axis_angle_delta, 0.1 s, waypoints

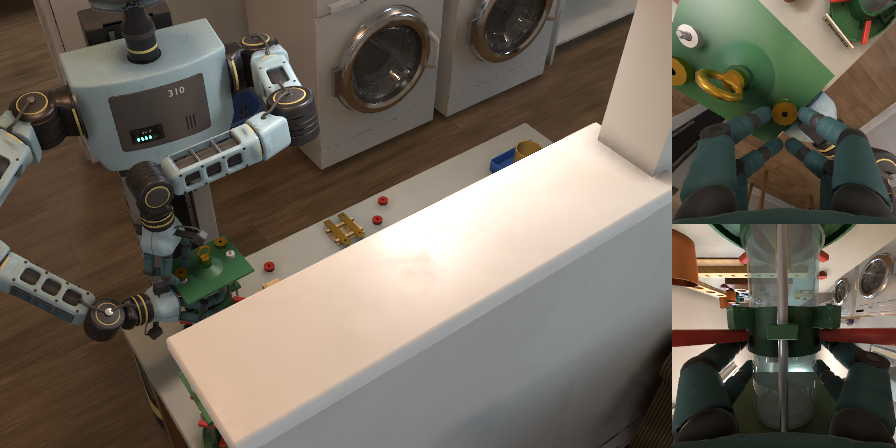R 414 -32 155, -16 95 -27, -99 -17 0, 70, tips 19 -42 131, 19 44 131, -19 39 131, -19 -39 131. L 408 -94 241, 0 0 -100, 75 -66 0, 25, tips 19 22 131, 19 -20 131, -19 -8 127, -19 9 127. Base. Camera 1428 -197 1343, -64 29 -71, 42 91 -2

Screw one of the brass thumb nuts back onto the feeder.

right position: 0.0 0.0 0.0; rotation: 0.82 0.49 0.29 0.7; gripper: 5.4; thumb: 0.0 1.2 -0.1; index: 0.3 -1.7 -0.1; middle: 0.4 -1.5 -0.2; ring: 0.4 1.4 -0.1
left position: 1.5 -0.5 0.0; rotation: 0.00 0.00 1.00 47.7; gripper: 3.2; thumb: 0.0 0.2 0.0; index: 0.0 -0.4 0.0; middle: 0.0 -1.4 0.4; ring: 0.0 1.3 0.4
base: 0.0 0.0 0.0
